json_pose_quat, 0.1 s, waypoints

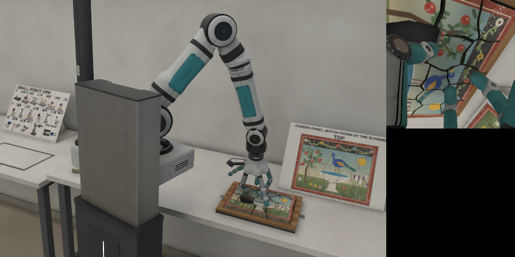R 415 -235 62, 21 2 -98, 91 -38 18, 56, tips 0 -36 147, 112 -37 129, 21 29 147, -21 29 147, -113 -37 129. Base. Camera -769 -754 746, 77 54 -33, 59 -80 5
{"arm": {"position": [0.415, -0.235, 0.062], "rotation": [0.049, 0.825, 0.554, 0.094], "gripper": 0.056, "thumb": [0.000, -0.036, 0.147], "index": [0.112, -0.037, 0.129], "middle": [0.021, 0.029, 0.147], "ring": [-0.021, 0.029, 0.147], "little": [-0.113, -0.037, 0.129]}, "base": [0.000, 0.000, 0.000]}

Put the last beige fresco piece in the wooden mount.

{"arm": {"position": [0.414, -0.235, 0.064], "rotation": [0.080, 0.691, 0.712, 0.095], "gripper": 0.055, "index": [0.113, -0.037, 0.129]}}
